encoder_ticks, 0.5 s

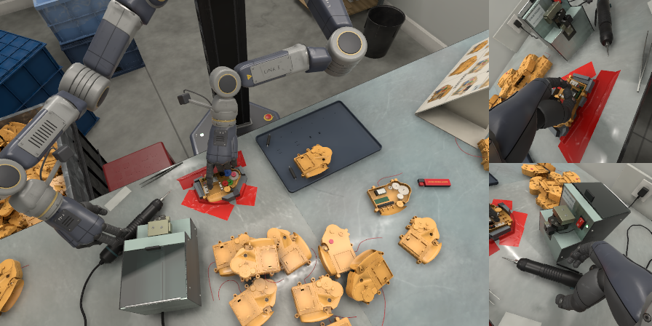R joints 49 68 -36 38 68 -93 -48, 562 -435 82, -23 20 -95, 85 51 -10, 60, tips 15 10 124, 23 84 125, 6 85 125, -10 40 66, -21 39 60. L joints -5 68 -88 81 34 -72 67, 461 -156 30, 0 0 -100, -91 41 0, 0, tips 33 -79 94, 29 -110 121, 5 -40 64, -10 -37 59, -22 -38 54. Torso joints 490. Base. Camera 883 -178 738, -50 11 -86, 28 96 -4
2600,2821,1640,2481,2819,987,1507,60,15,10,124,23,84,125,6,85,125,-10,40,66,-21,39,60,1994,2822,1048,2975,2437,1225,2814,0,33,-79,94,29,-110,121,5,-40,64,-10,-37,59,-22,-38,54,490,0,0,2048

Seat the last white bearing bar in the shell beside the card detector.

2600,2821,1640,2481,2819,987,1507,60,15,10,124,24,85,125,6,85,125,-10,40,66,-21,40,59,1993,2816,1045,2970,2431,1231,2815,0,33,-78,94,29,-110,122,5,-40,64,-10,-37,59,-22,-38,54,490,0,0,2048
